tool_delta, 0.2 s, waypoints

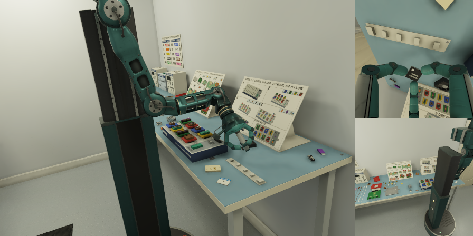R 229 445 849, 41 91 -8, 1 8 100, 33, tips 0 -24 135, 22 13 137, -22 13 137. Base. Camera 509, -4 32 95, 99 11 0

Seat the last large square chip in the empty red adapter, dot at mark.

R488530493485486530485t500500500i497498498m503498498 B500500500
